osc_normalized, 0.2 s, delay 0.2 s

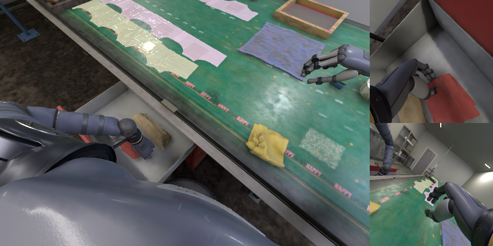R 566 -198 1011, 6 57 -82, 8 82 57, 21, tips 15 29 124, 23 65 125, 6 65 125, -10 40 66, -21 39 60. L 241 312 606, 13 36 -93, 32 87 38, 24, tips 15 -27 124, 24 -66 125, 6 -66 125, -10 -40 66, -22 -39 59. Base. Head 22 62. Camera 110 24 1348, 43 18 -88, 38 -93 0

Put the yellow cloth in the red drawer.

[0.000, 0.000, 0.000, 0.000, 0.000, 0.000, 0.57, 0.000, 0.000, 0.000, 0.000, 0.000, 0.000, 0.000, 0.000, 0.000, 0.000, 0.000, 0.000, 0.000, 0.000, 0.000, -0.019, -0.057, 0.005, -0.041, 0.010, 0.000, 0.51, 0.000, 0.000, 0.000, 0.000, 0.000, 0.000, 0.000, 0.000, 0.000, 0.000, 0.000, 0.000, 0.000, 0.000, 0.000, 0.000, 0.000, 0.000, 0.000, 0.000]
